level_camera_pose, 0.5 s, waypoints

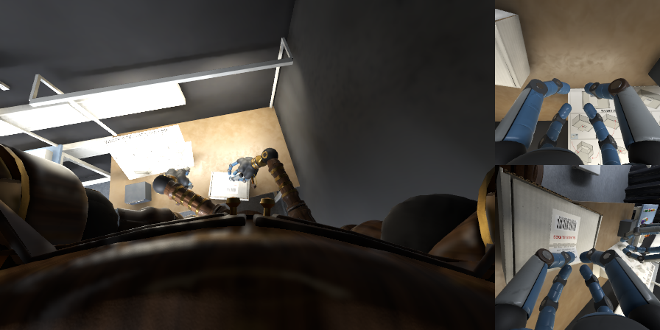R -85 1004 324, -69 72 -12, -62 -50 60, 20, tips 0 -20 179, 20 0 179, 0 19 179, -25 -5 181. L -371 993 301, -7 93 37, -58 26 -77, 44, tips 0 32 179, 33 0 179, 0 -32 179, -32 0 179. Base. Head 2 69. Camera 1130, 0 93 36, 100 0 0
R479751331431572488438450560020t500500500i500500500m500500500r500500500 L407748325493593537442526423044t500500500i500500500m500500500r500500500 B500500500 E500500

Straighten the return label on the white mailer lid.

R500749337449586504430456556030t500496499i505500500m500506500r500505498 L408748325493593537442526423045 E499500
